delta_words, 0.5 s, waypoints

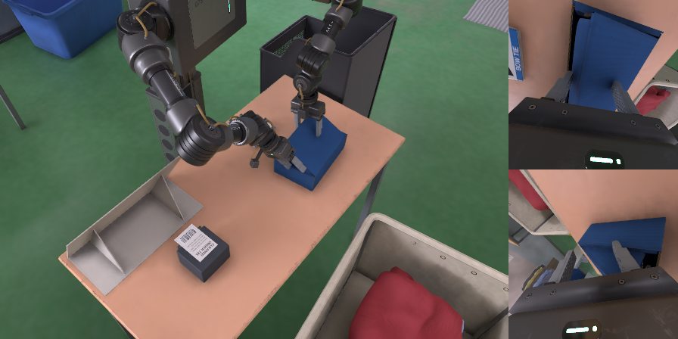R 129 1146 917, 63 77 -10, -57 54 62, 68. L 185 1129 1075, 9 99 -13, 82 -15 -55, 71. Base. Camera 1252, -1 78 62, 100 1 0

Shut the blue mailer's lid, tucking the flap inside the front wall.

R right 1 down 12 near 1 tipnear 1 tipleft 1 open 2 L left 8 down 20 away 6 tipaway 3 tipleft 4 open 29 B500500499
